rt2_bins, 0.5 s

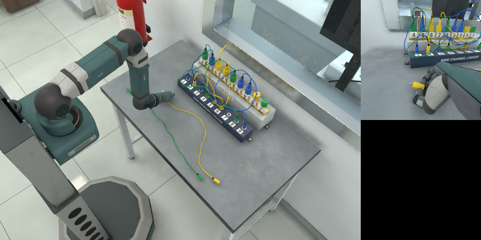R 577 76 806, 36 51 -78, 82 -58 0, 1, tips 18 36 106, 18 59 106, 7 44 67. Base. Camera -70 -766 2125, 38 42 -82, 73 -68 -1

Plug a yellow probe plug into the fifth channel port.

0 140 188 123 127 130 155 255 127 123 131 127 133 131 128 129 125 128 128 128
